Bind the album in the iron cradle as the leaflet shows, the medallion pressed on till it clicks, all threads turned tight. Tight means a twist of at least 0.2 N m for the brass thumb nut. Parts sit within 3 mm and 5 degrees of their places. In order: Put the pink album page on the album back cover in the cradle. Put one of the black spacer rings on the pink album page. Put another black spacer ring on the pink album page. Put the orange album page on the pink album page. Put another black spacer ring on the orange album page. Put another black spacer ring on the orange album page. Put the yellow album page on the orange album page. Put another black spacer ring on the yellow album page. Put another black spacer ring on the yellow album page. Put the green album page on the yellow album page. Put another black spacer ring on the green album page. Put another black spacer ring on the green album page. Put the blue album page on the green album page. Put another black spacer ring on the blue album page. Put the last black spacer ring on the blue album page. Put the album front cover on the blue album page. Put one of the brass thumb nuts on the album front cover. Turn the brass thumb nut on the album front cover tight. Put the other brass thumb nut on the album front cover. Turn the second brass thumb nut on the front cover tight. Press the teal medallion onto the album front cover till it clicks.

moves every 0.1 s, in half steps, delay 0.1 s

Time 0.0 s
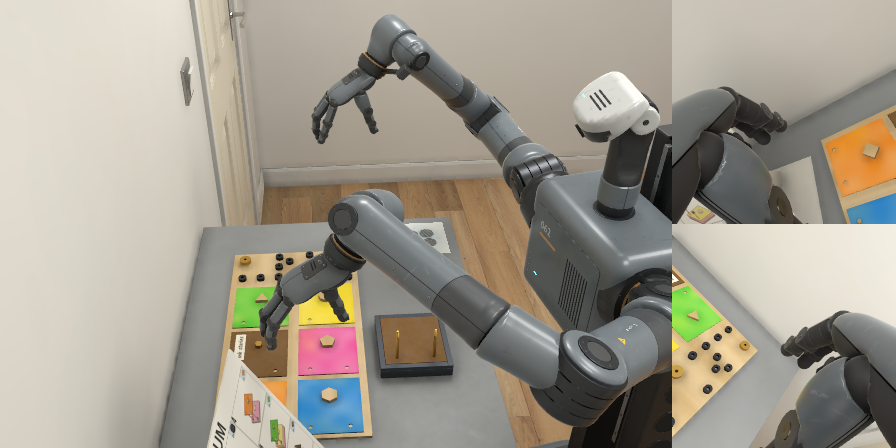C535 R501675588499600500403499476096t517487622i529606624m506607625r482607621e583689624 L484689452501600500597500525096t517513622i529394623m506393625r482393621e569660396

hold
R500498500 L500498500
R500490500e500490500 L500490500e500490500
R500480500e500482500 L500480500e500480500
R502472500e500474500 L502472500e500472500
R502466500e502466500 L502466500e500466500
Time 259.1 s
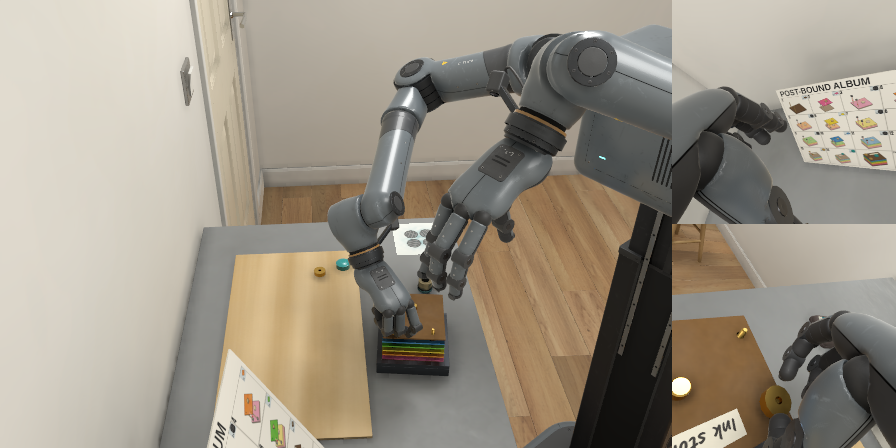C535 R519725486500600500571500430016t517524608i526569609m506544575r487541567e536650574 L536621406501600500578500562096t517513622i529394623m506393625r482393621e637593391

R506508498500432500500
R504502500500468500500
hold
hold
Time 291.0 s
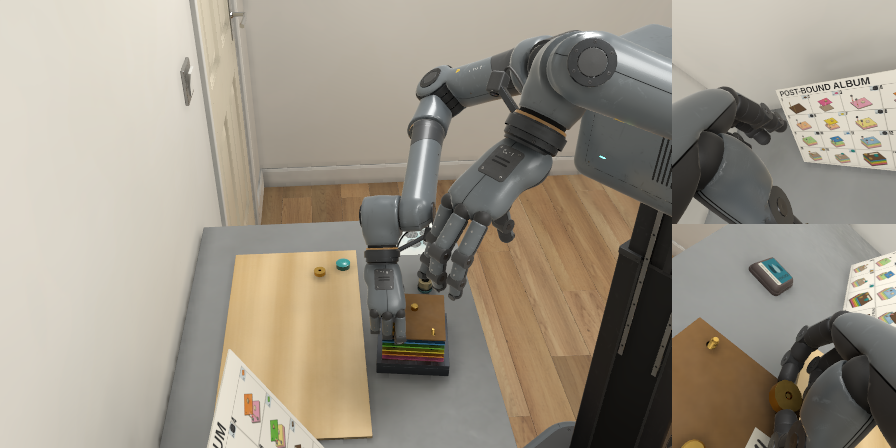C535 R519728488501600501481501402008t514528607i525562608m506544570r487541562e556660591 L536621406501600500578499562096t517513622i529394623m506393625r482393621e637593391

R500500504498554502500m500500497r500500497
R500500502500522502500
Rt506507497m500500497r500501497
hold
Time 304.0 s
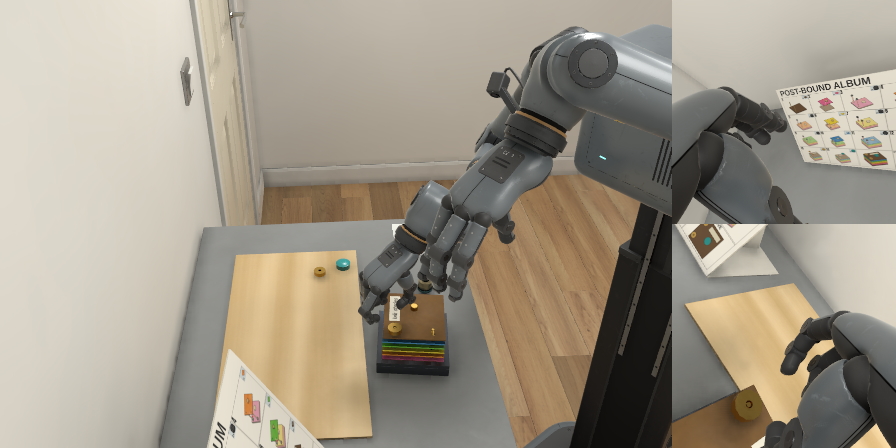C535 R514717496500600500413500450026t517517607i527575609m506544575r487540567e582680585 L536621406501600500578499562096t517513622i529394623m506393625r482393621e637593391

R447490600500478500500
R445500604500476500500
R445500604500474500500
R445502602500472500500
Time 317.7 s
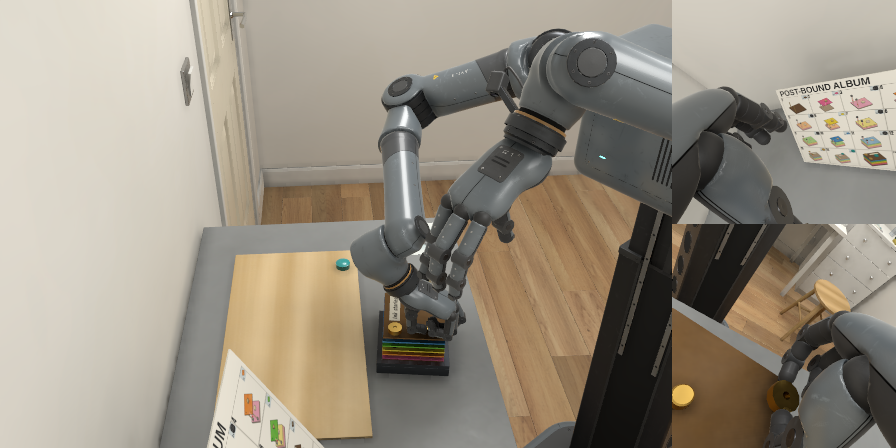C535 R538727485500600500600500492011t517527608i526564609m506544575r487540567e532650564 L536621406501600500578499562096t517513622i529394623m506393625r482393621e637593391

R500500500502530500500t500500499i500499499
R498500500502578500500t501504498i500496498m500500498r500500498e516484558
R496500502500604500500t501509497i500494496m500500497r500500497
R496500504500612500500i499493496
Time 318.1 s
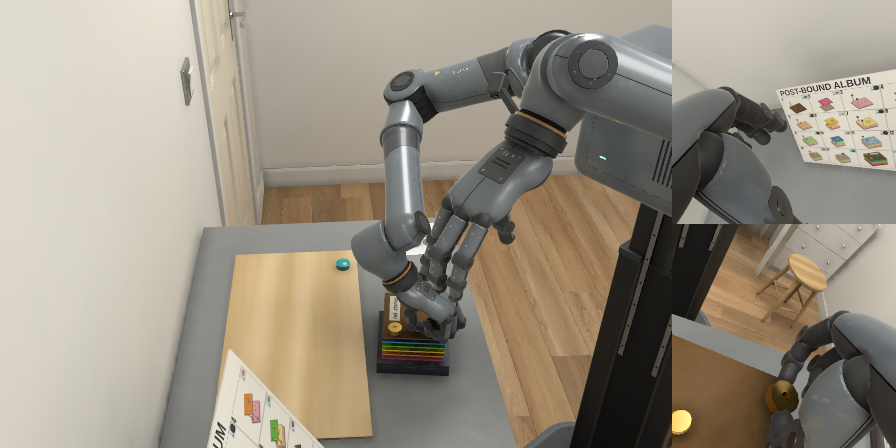C535 R537727485500600501586501449010t517527607i525562608m506544573r487540565e535647574 L536621406501600500578499562096t517513622i529394623m506393625r482393621e637593391

R496500506500610500500t501509497i499491496m500500497r500500497
R498500504500602500500t502508498m500500497r500500497e544488569
R500500502500596500500i499491497m500500497e568532566
R500498504498590500500m500500497r500500497e586560560
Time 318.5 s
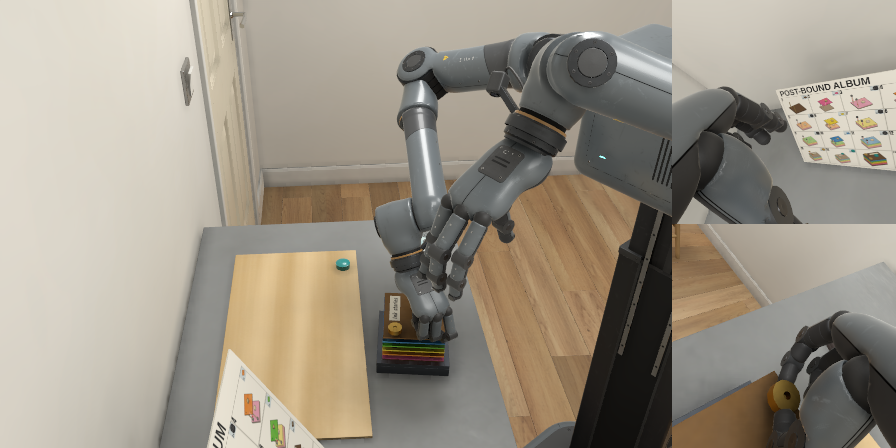C535 R536727485500600502534502406008t516528607i525562608m506544570r487540562e541644585 L536621406501600500578499562096t517513622i529394623m506393625r482393621e637593391

R502498504498588500500t503508497m500500497
R502500502500594502500
R500498502500606502500m500500497r500501497
R500498504500614502500
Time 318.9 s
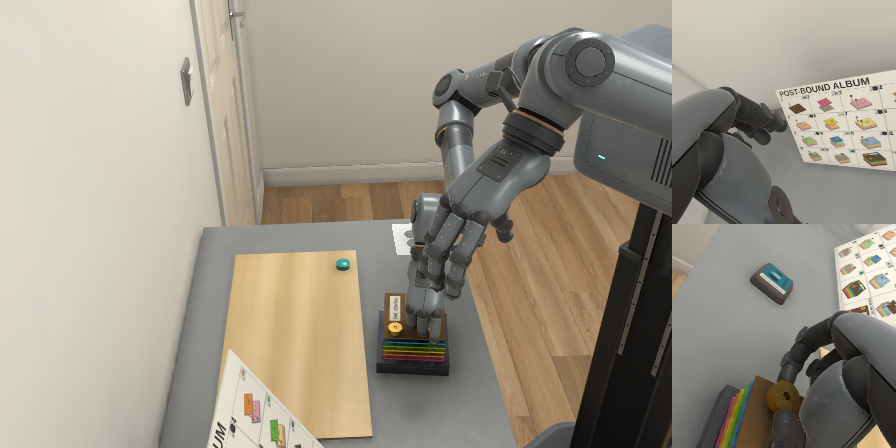C535 R537728487501600501456501410008t516528607i525562609m506544566r487541559e569667594 L535621406501600500578499562096t517513622i529394623m506393625r482393621e637593391

R500498504500618502500
R502498504502620502500m500501498r500501499
R502498502502620502500
R502498502502616502500e575556380
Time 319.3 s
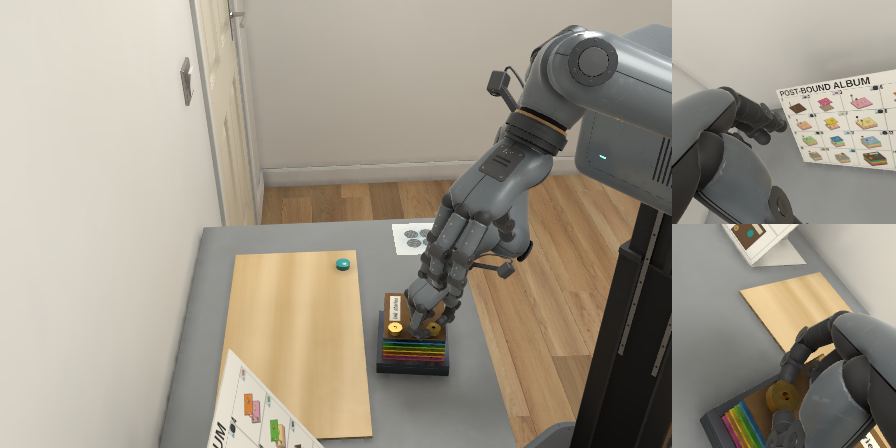C535 R537728488501600499403501477009t516528608i525562609m506545564r487542557e597687576 L536621406501600500578499562096t517513622i529394623m506393625r482393621e637593391

R504500500502608500500e533540389
R504498500502576500500e502522424
R502498500502534500500
hold
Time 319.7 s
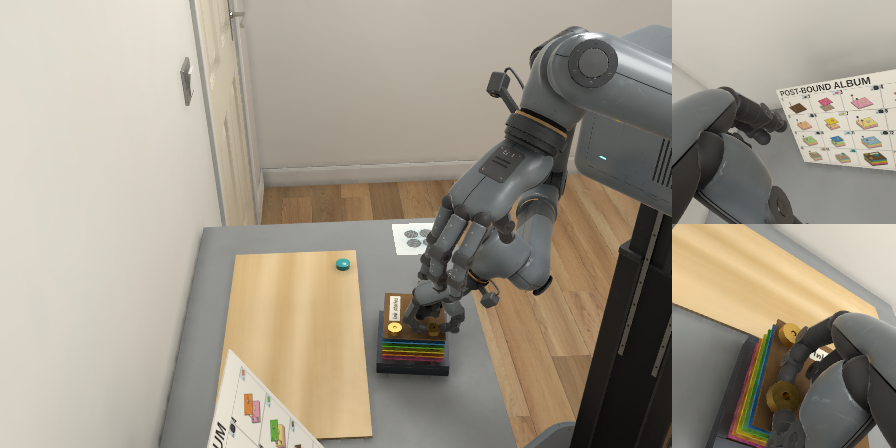C535 R538728488500600500405500530009t516528608i525562609m506545563r487542557e602692562 L536621406501600500578499562096t517513622i529394623m506393625r482393621e637593391

hold
Rt503508497r500501500
Rt502504498i500496498
R500498500500492500500t499500500i500499500r500499500
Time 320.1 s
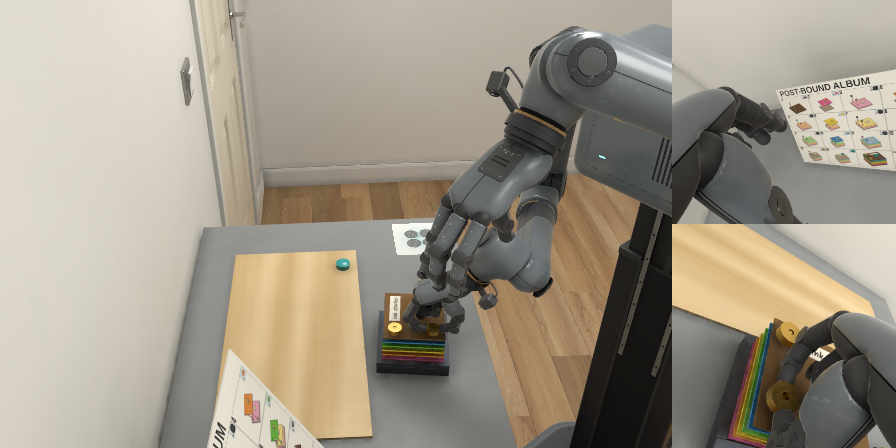C535 R538728488500600500405500532009t516528608i525562609m506545563r486543557e601693560 L536621406501600500578500562096t517513622i529394623m506393625r482393621e637593391

R498496500500460502500t500499500i500501500r500499500
R496496500500426502500t500498500i500501500
R496496500500404500500t500497499i500502499e445458606
R496494500500392498500t500497500i500503500
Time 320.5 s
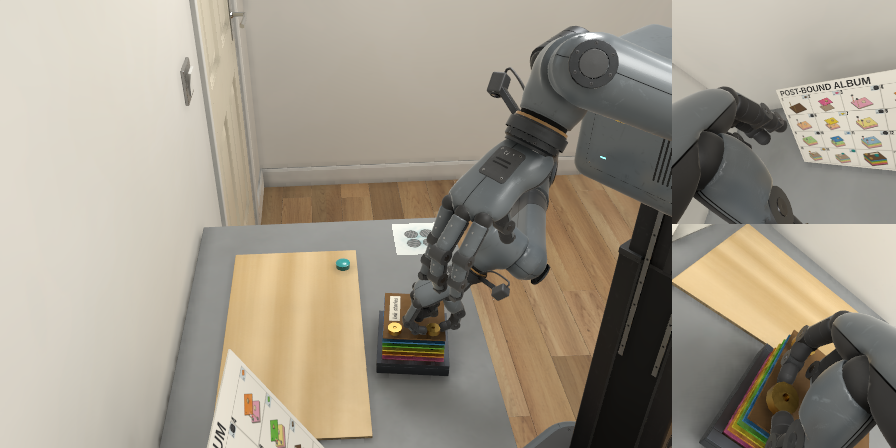C535 R538727488500600501401500485013t516526608i526564609m506545563r487542557e595688575 L536621406501600500578500562096t517513622i529394623m506393625r482393621e637593391

R498496498498388498500t500496500i501504499e411424605
R500498496498388500500t500498500i500503500
R500498494498388500500t501500500i500503500m500499504r500499503
R500498494498388498500m500500506r500499505
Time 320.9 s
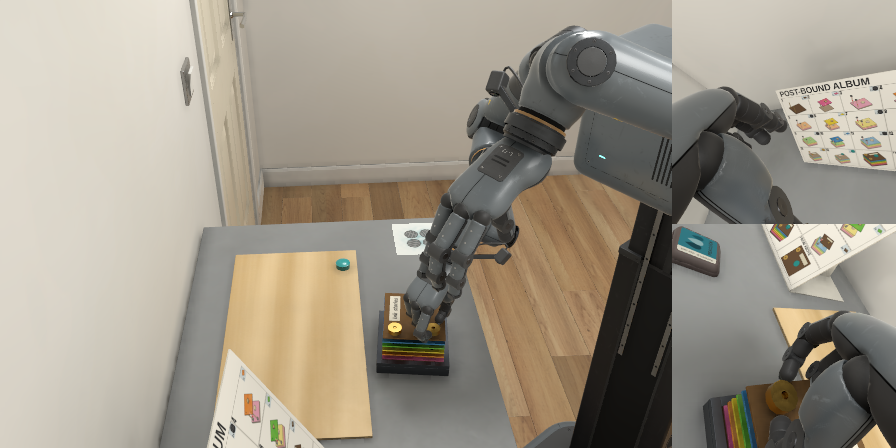C535 R537727487499600501446501416018t516523608i526568609m506545564r487542557e572669594 L536621406501600500578500562096t517513622i529394623m506393625r482393621e637593391

R500500496498396498500t501501500m500500506r500499508
R500500498498406498500m500500506
R498500498498412498500m500499505r500500505
R498498498500414498500m500499504
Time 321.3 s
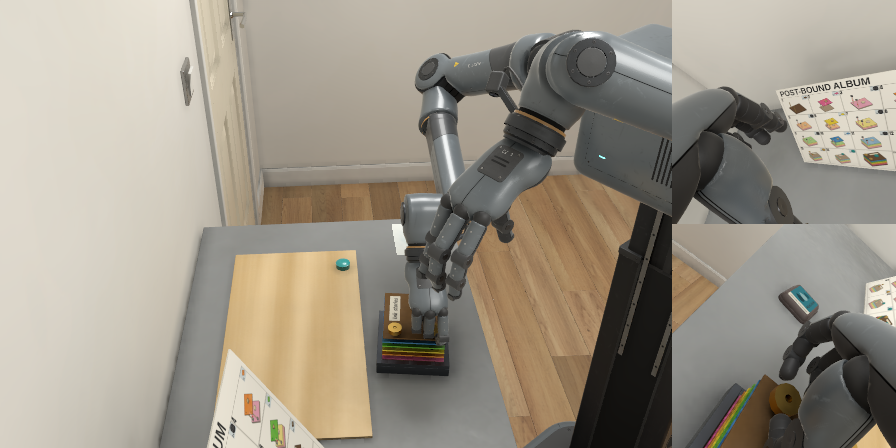C535 R537727486499600501516501401017t517523608i526569609m506544572r487541565e546646591 L536621406501600500578500562096t517513622i529394623m506393625r482393621e637593391

R498498498500412498500m500500503e444474448
R502496496498404498500
R506496496498394498500m500500501
R506498496500398498500
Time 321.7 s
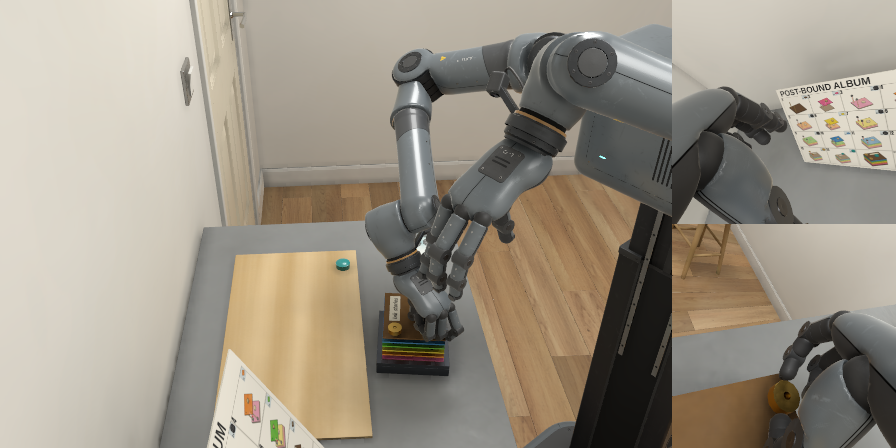C535 R537726485499600500577501436017t517523608i526569609m506544575r487541566e536645578 L536621406501600500578500562096t517513622i529394623m506393625r482393621e637593391

R506500496500412498500
R504500498500444498500
R502498500502480498500
hold
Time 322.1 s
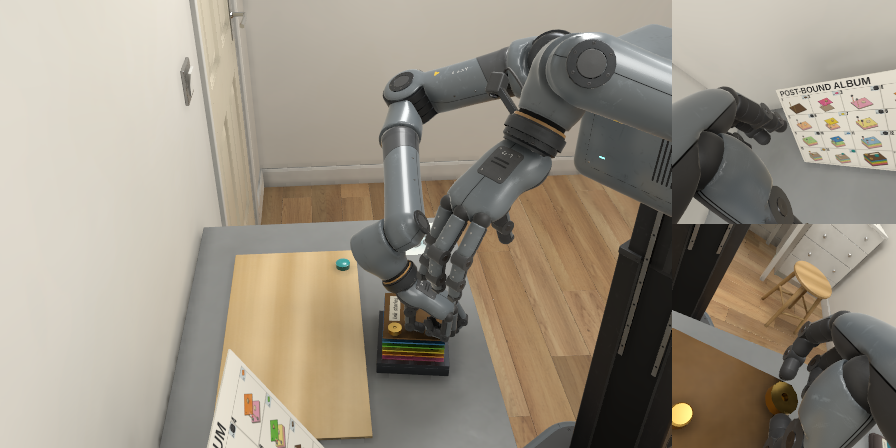C535 R538726485500600500596500473017t517523608i526569609m506544575r487541566e533649568 L536621406501600500578499562096t517513622i529394623m506393625r482393621e637593391

hold
hold
hold
R502504496500480500500t500505500i499495500
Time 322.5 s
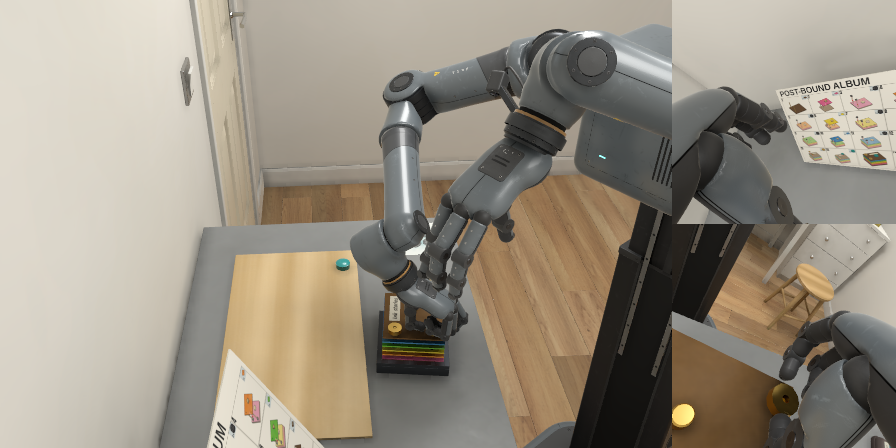C535 R538726485500600500596500473017t517523608i526569609m506544575r487541566e533649568 L536621406501600500578500562096t517513622i529394623m506393625r482393621e637593391

R502506496500464500500
R500504498500466500500
Rt500498500i499495500
R500500500500530500500i499495500
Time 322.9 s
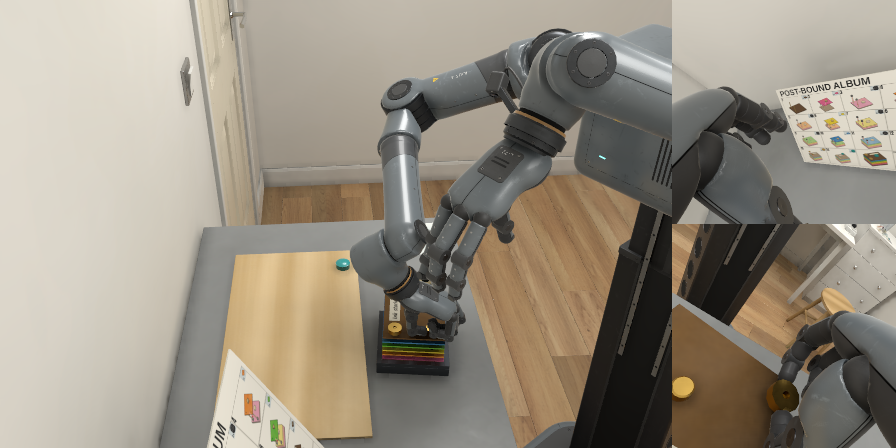C535 R538727484500600500600500493011t517527608i526565609m506544575r487541566e532650563 L536621406501600500578499562096t517513622i529394623m506393625r482393621e637593391

R498500502500578502500t501499499i500499499
R496500504502604502500t501504498i500497497m500500498r500500498e524472583
R494500504500612500500t501509497i499494496m500500497r500500497
R494500504500608500500
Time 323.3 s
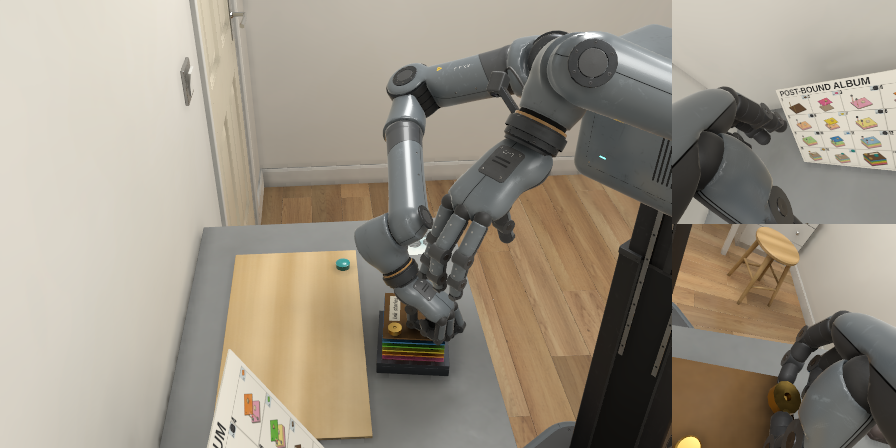C535 R537728485500600501573501431010t517527607i525563608m506544573r487541565e537646578 L536621406501600500578500562096t517513622i529394623m506393625r482393621e637593391

R498498504500600500500t501508498i499491497m500500497r500500497e546490571
R500498502498596500500m500500497r500500497e572534568
R500498502498594500500t502508498m500500497e590564559
R500498502498594500500m500500497r500500497
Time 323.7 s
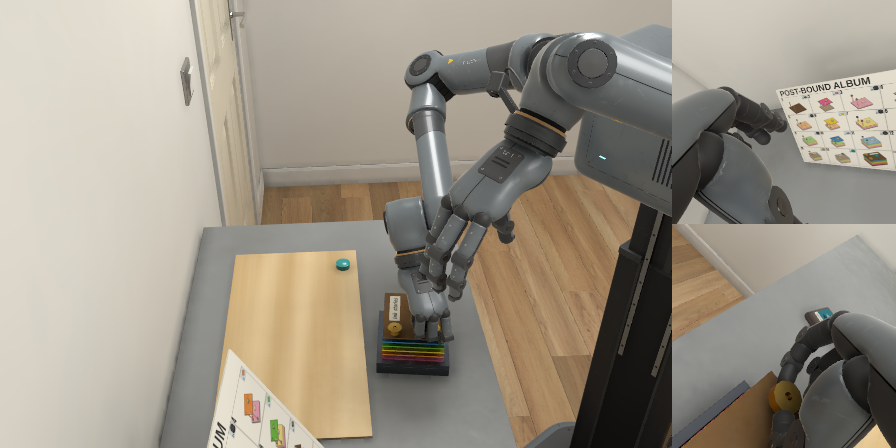C535 R536728486501600501508501400009t516528608i525562609m506544570r487541561e550651592 L536621406501600500578499562096t517513622i529394623m506393625r482393621e637593391

R500498502500598502500t503508497m500500497e627606522
R500496504500606502500
R500496504500614502500m500500497r500501497
R500498504502618502500
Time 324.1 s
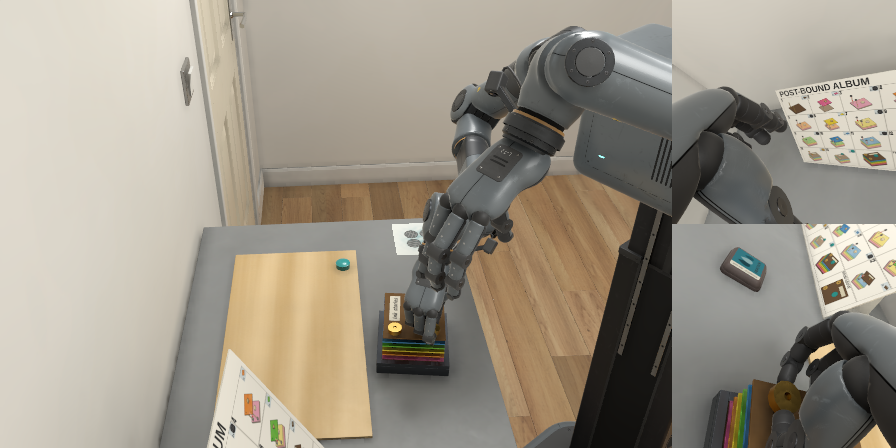C535 R537728487501600500437501423009t516528608i525562609m506544567r487541559e579674591 L536621406501600500578499562096t517513622i529394623m506393625r482393621e637593391

R500498504502620502500
R502498504502622502500m500501498r500501499e599570387
R504498502502616502500
R504498500502606502500e521536397
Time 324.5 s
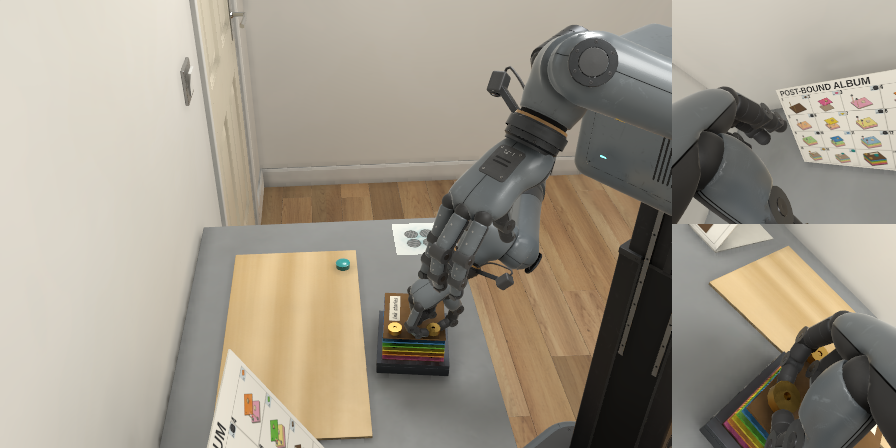C535 R538728488501600500401501490009t516528608i525562609m506545564r487542557e598688575 L536621406501600500578499562096t517513622i529394623m506393625r482393621e637593391

R504498500502570500500e482520438
R502498500502530500500
hold
Rt502507497i499492496
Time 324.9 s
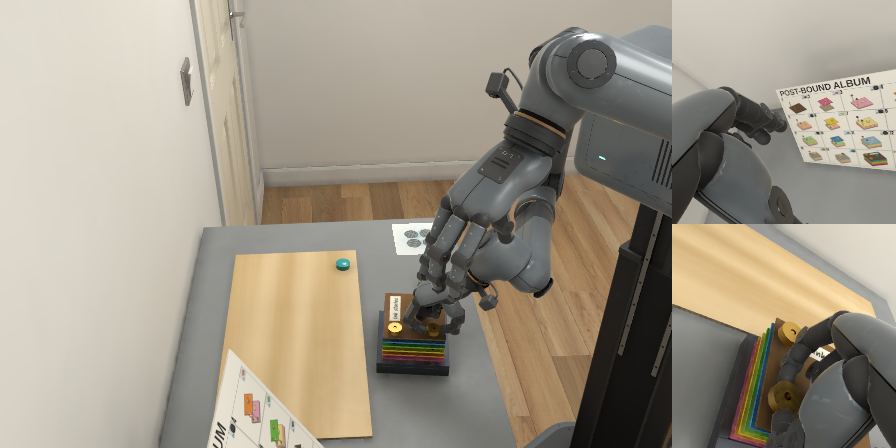C535 R538728488500600500405500532010t516528608i525562609m506545564r486543556e600693561 L536621406501600500578499562096t517513622i529394623m506393625r482393621e637593391

R500498500t502504498i500495498m500500499
Rt502503498i500496498
Rm500500501
R498496500m500500501
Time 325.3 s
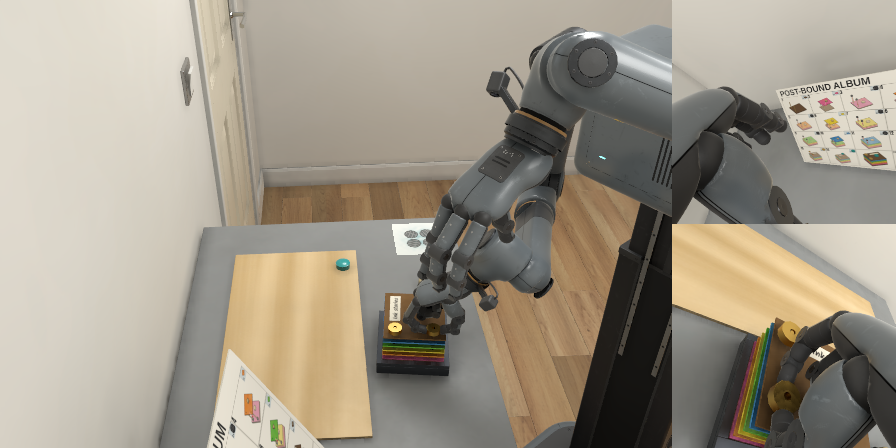C535 R538728488500600500405500532010t517527608i525563609m506545563r486543556e600693561 L536621406501600500578500562096t517513622i529394623m506393625r482393621e637593391

Rr500500501
hold
hold
Rt501502499i500496498
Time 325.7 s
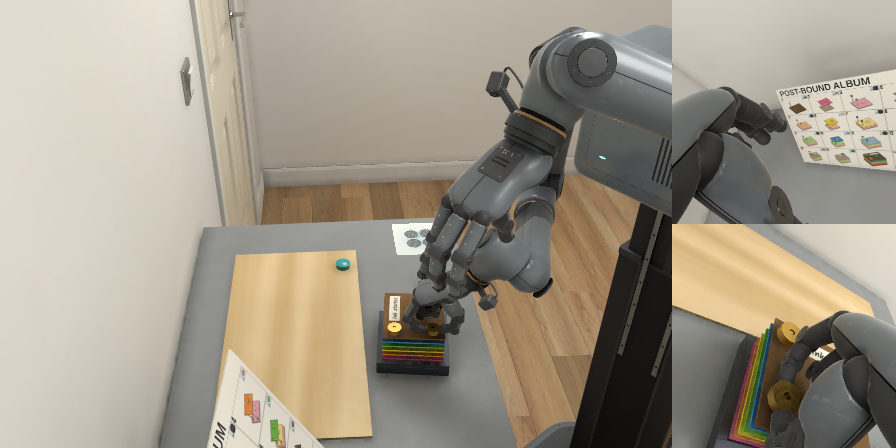C535 R538728488500600500405500532010t517527608i525563609m506545564r486543557e600693561 L536621406501600500578499562096t517513622i529394623m506393625r482393621e637593391

R500498500500492500500t500501500i500499500
R500496500500460500500t500499500i500501500
R498496500500426500500t500499500i500501500e463470587
R496496502498404500500t500498500i500502500
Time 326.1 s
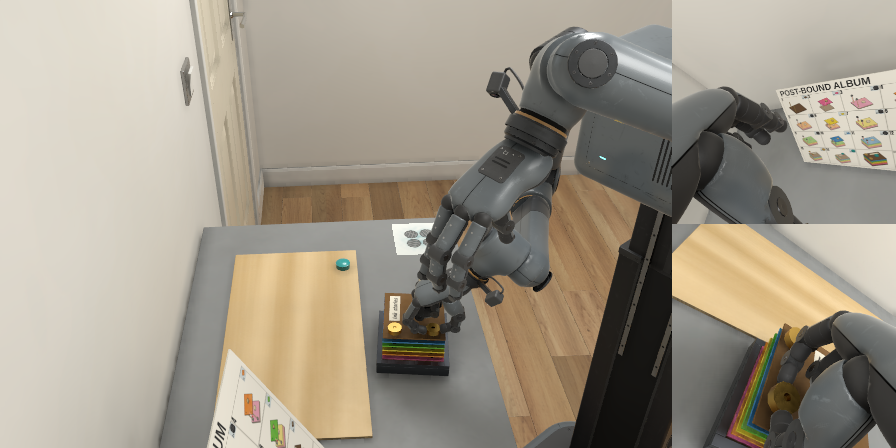C535 R538727487500600501400500503012t517526608i525564610m506545564r486543557e596690570 L536621406501600500578499562096t517513622i529394623m506393625r482393621e637593391

R496496502498392500500t500497500i500503500
R496496500498388500500t500496501i501504500e413424603
R498498496498388500500t500497499
R498500494498388500500t500500499m500499504r500499503
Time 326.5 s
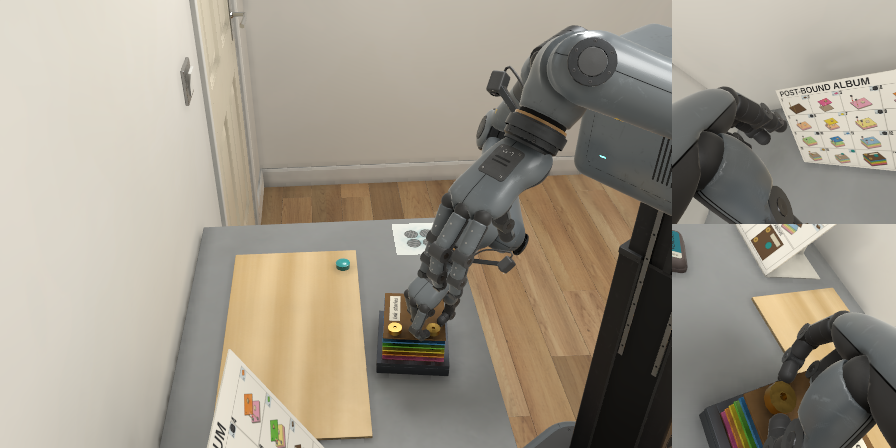C535 R537727487499600501430500429018t517522609i526568610m506545564r486543557e578674591 L536621406501600500578500562096t517513622i529394623m506393625r482393621e637593391

R500500494498390498500m500500506r500498506
R500500496498398498500m500500506r500498507
R498500500498410498500i500500499m500500506
R498498500500416498500m500499505r500500504
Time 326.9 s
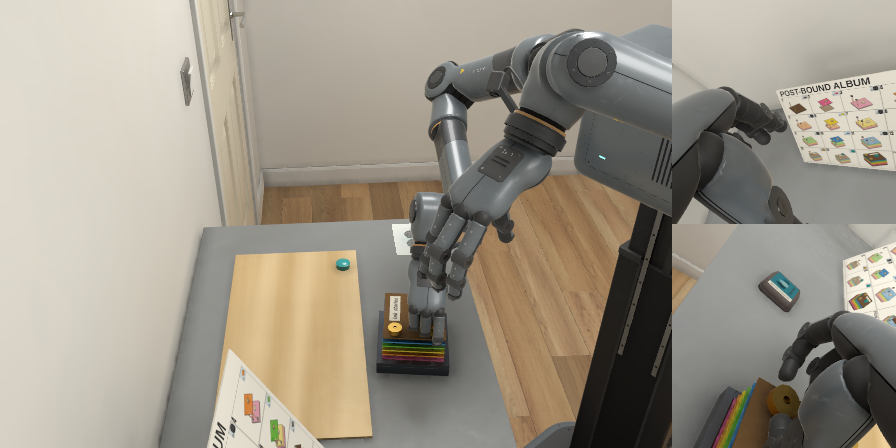C535 R537727486499600500499500400017t517523608i526569609m506545571r487540564e551650593 L536621406501600500578500562096t517513622i529394623m506393625r482393621e637593391

R498498500500418498500m500499504
R498500498500418498500
R502498496500408498500e460508443
R506496496500396498500
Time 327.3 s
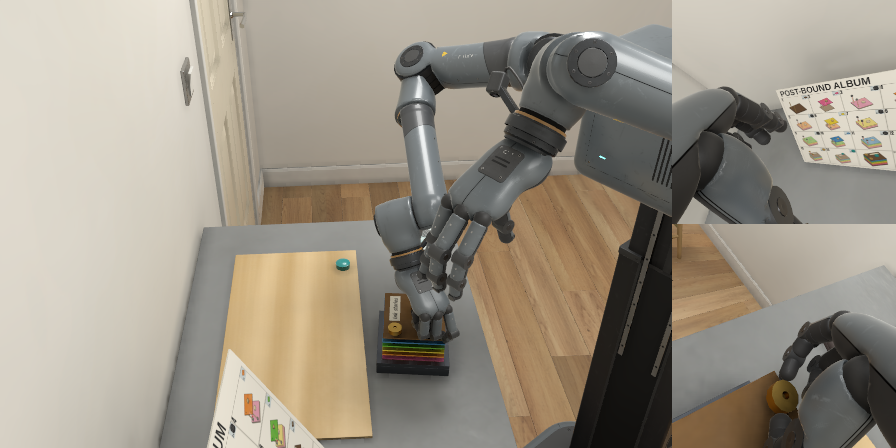C535 R536727485499600501559501419016t517523607i526568609m506544574r487541566e538642582 L536621406501600500578500562096t517513622i529394623m506393625r482393621e637593391

R506498496498396498500
R504500496500408498500
R504500498502438498500
R502500500502474498500
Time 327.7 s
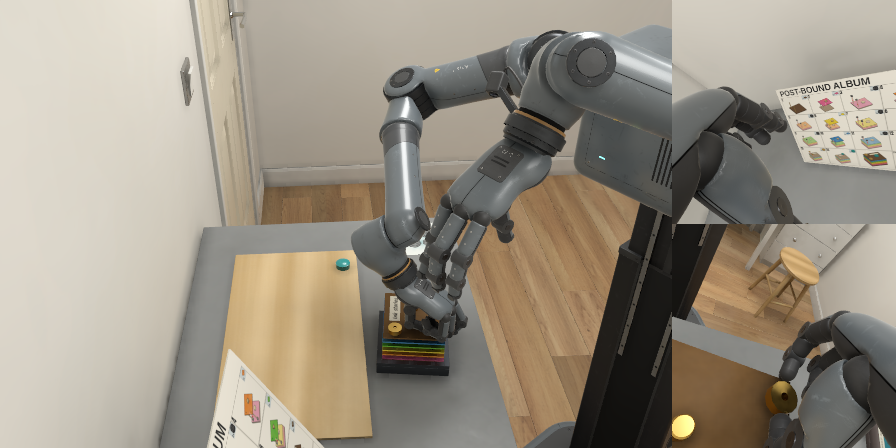C535 R537726484500600500595500467016t517523607i526568609m506544575r487541566e533647571 L536621406501600500578500562096t517513622i529394623m506393625r482393621e637593391

hold
hold
hold
hold
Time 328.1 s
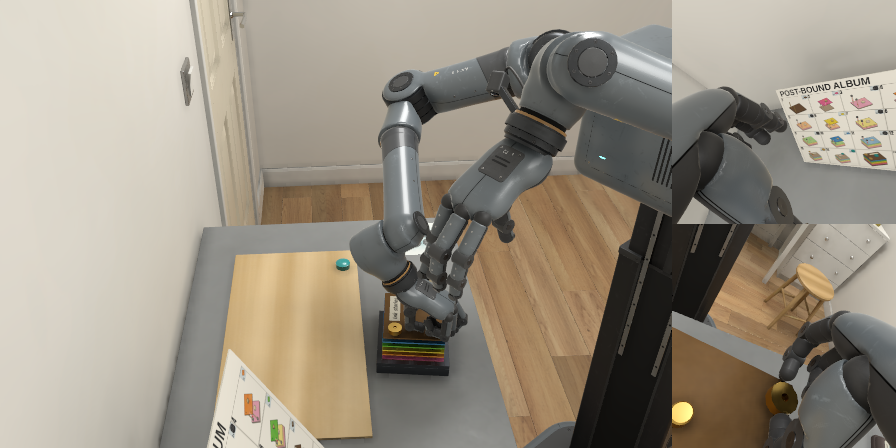C535 R538727485500600500596500473016t517523607i526568609m506544575r487541566e533648568 L536621406501600500578500562096t517513622i529394623m506393625r482393621e637593391

hold
R502500498
R502500498
hold
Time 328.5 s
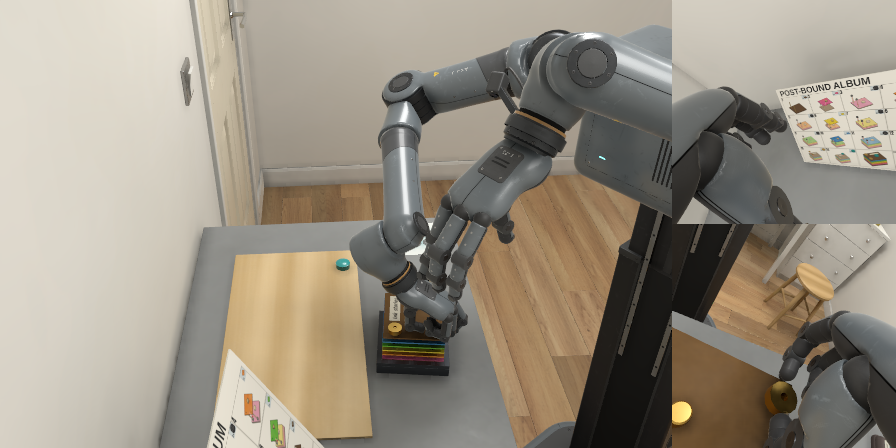C535 R538727484500600501596500473016t517523607i526568609m506544575r487541566e533648568 L536621406501600500578499562096t517513622i529394623m506393625r482393621e637593391

hold
hold
R502504500498480500500t500504500i499496500
R504506500498462500500t500505500
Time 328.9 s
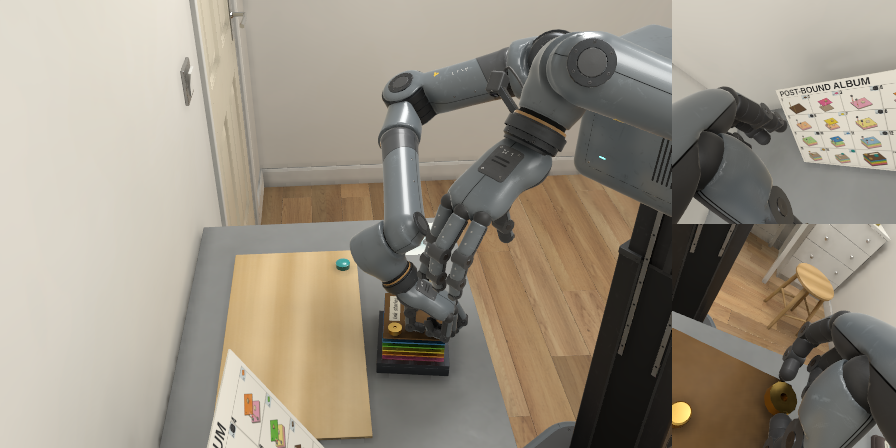C535 R538727484500600500598500478015t517524608i526568609m506544575r487541566e532649566 L536621406501600500578500562096t517513622i529394623m506393625r482393621e637593391

R502504500500466502500i499495500
Rt500498500i499495500
R500500500500530500500i499495500
R498500502502576500500t500500499i500499499e516482558
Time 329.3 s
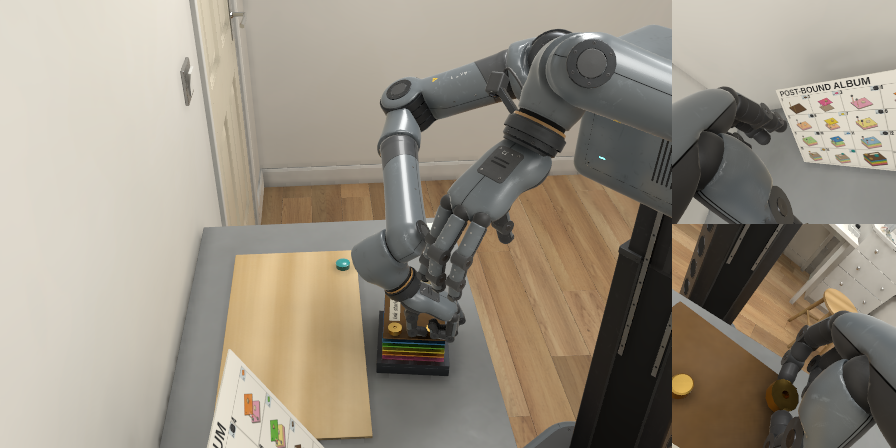C535 R538727484500600500600500491011t517525608i525563609m506544575r487541566e532650563 L536621406501600500578499562096t517513622i529394623m506393625r482393621e637593391

R494498504502604500500t501505499i500497498m500500498r500500498
R494500504500614500500t501509497i499494496m500500497r500500497
R496500504500610500500t501509497
R498500504498602500500t502509497i499491496m500500497r500500497e544490569
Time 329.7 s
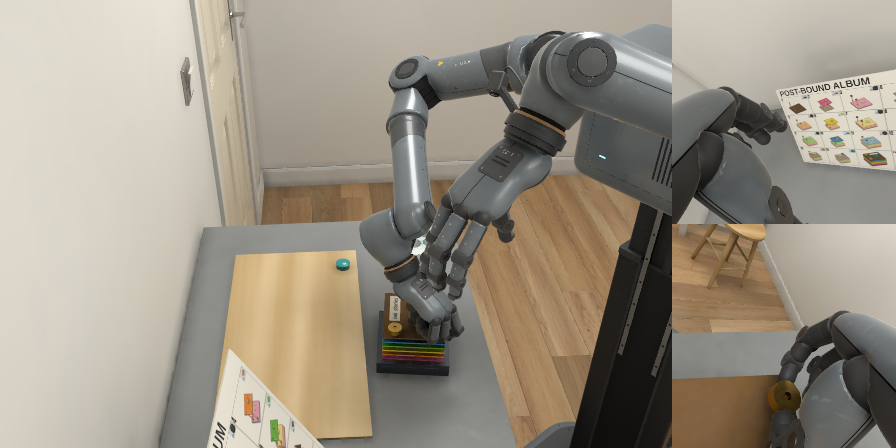C535 R537728485500600501565501424009t516527607i525563608m506544572r487541564e536645578 L536621406501600500578499562096t517513622i529394623m506393625r482393621e637593391

R500498502498594500500t502508498m500500497r500500497e568532568
R500496502498590500500m500500497e586562560
R502498502498590500500m500500497r500500497
R502498502498596502500
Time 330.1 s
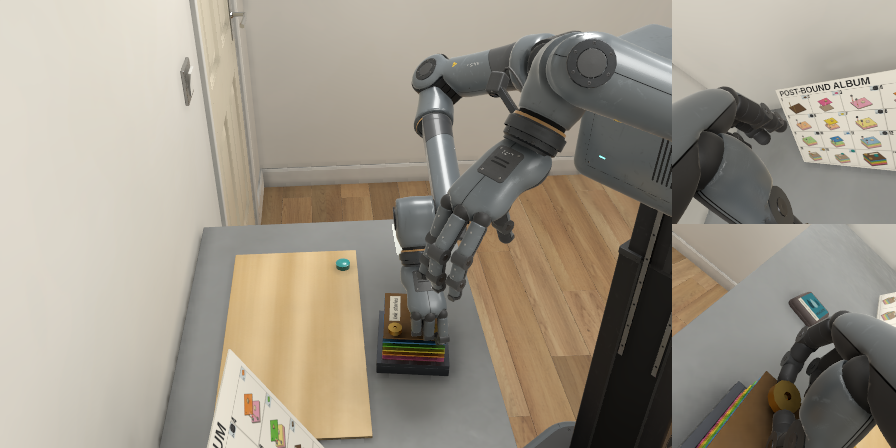C535 R536728486501600501501501400009t516528607i525562608m506544569r487541561e550650592 L536621406501600500578499562096t517513622i529394623m506393625r482393621e637593391

R500496504500608502500t503508497m500500497r500501497
R500496504500616502500
R500498504500620502500m500500497r500501498
R502498504502620502500
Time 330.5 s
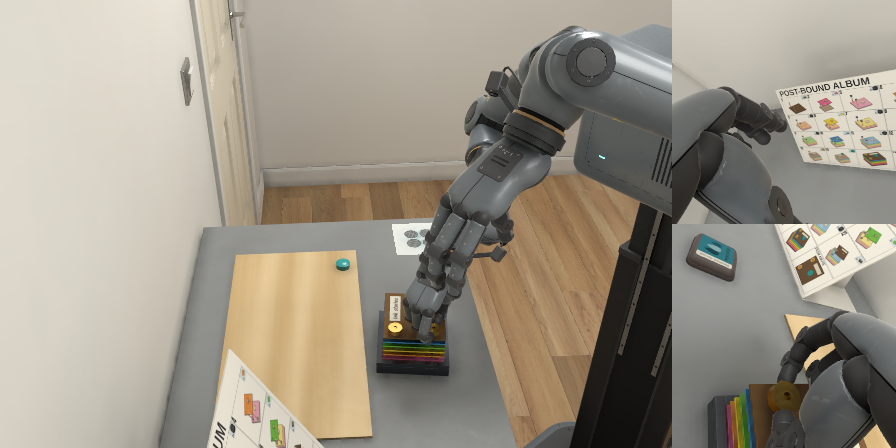C535 R537728487501600500421500439009t516528608i525562609m506544566r487542558e586680587 L536621406501600500578499562096t517513622i529394623m506393625r482393621e637593391

R502498504502620502500
R504498502502616502500m500501499r500501499e575554380
R506498500502606500500e529536391
R504498498502572500500e500520430
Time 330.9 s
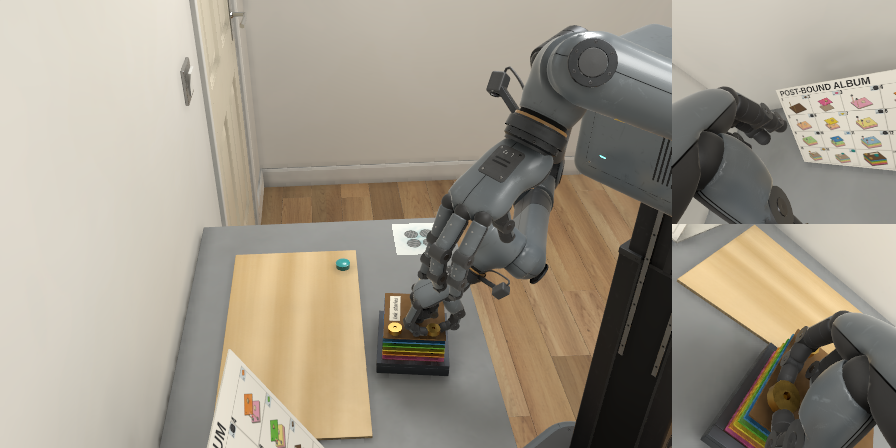C535 R538728488500600499402501519009t516528608i525562609m506544564r486543557e602692564 L536621406501600500578499562096t517513622i529394623m506393625r482393621e637593391

hold
R500496500500508502500
R500496500500502500500
hold
